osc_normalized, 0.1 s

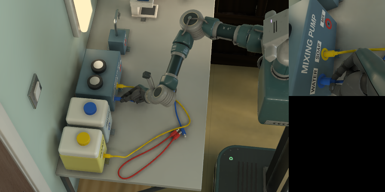R 630 -46 53, 86 25 -44, 0 -87 -50, 0, tips 14 36 125, 16 57 126, 7 44 70, -10 41 62, -21 39 56. Base. Camera 332 972 1736, 11 -52 -85, -99 -13 -4

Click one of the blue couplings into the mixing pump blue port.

[0.000, 0.000, 0.000, 0.000, 0.000, 0.000, 1.00, 0.000, 0.000, 0.000, 0.000, 0.000, 0.000, 0.000, -0.002, 0.010, 0.000, 0.000, 0.000, -0.002, 0.002, 0.009, 0.000, 0.000, 0.000]
